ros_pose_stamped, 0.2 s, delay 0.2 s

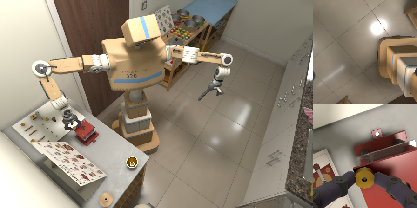R 210 -521 143, 1 0 -100, -25 97 0, 19, tips 0 -18 146, 0 17 146. L 385 414 402, 0 0 -100, 0 -100 0, 126, tips 0 75 146, 0 -74 147. Base. Camera 955 -293 1305, -54 29 -79, 34 93 10
right_pose: {position: {x: 0.2100, y: -0.5213, z: 0.1431}, orientation: {x: -0.128, y: 0.992, z: -0.002, w: 0.002}}
right_gripper: {position: 0.0188}
right_thumb: {thumb_x: 0.0000, thumb_y: -0.0181, thumb_z: 0.1459}
right_index: {index_x: 0.0000, index_y: 0.0173, index_z: 0.1465}
left_pose: {position: {x: 0.3853, y: 0.4141, z: 0.4024}, orientation: {x: -1.000, y: 0.000, z: 0.001, w: 0.001}}
left_gripper: {position: 0.1261}
left_thumb: {thumb_x: 0.0000, thumb_y: 0.0745, thumb_z: 0.1460}
left_index: {index_x: 0.0000, index_y: -0.0741, index_z: 0.1465}
base: {forward: 0.0000, left: 0.0000, turn_left: 0.000}

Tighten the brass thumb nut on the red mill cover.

right_pose: {position: {x: 0.2092, y: -0.5213, z: 0.1435}, orientation: {x: 0.340, y: 0.940, z: -0.001, w: 0.001}}
right_gripper: {position: 0.0042}
right_thumb: {thumb_x: 0.0000, thumb_y: -0.0064, thumb_z: 0.1413}
right_index: {index_x: 0.0000, index_y: 0.0010, index_z: 0.1399}
left_pose: {position: {x: 0.3851, y: 0.4143, z: 0.4024}, orientation: {x: -1.000, y: 0.000, z: 0.001, w: 0.001}}
